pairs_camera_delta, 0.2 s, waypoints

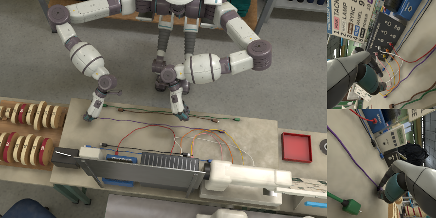R -429 38 1893, -59 33 74, -17 84 -51, 2, tips 20 41 152, 25 73 155, 9 54 89. L 125 30 1777, 56 46 69, 8 -86 51, 8, tips 22 -38 153, 23 -79 155, 8 -55 93. Base. Camera 1757, 1 -42 -91

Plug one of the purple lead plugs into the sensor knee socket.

R: position x=+1 y=-4 z=-8 rotation rx=-0.1 ry=+0.0 rz=+0.0 grip=-1 thumb thumb_x=+3 thumb_y=+8 thumb_z=-2 index index_x=+1 index_y=-7 index_z=-2 middle middle_x=+0 middle_y=+0 middle_z=-4 | L: position x=+0 y=+0 z=+0 grip=+1 thumb thumb_x=+0 thumb_y=+0 thumb_z=+0 index index_x=+0 index_y=+0 index_z=+0 middle middle_x=+0 middle_y=+0 middle_z=+0 | base forward=+0 left=+0 turn_left=+0.0
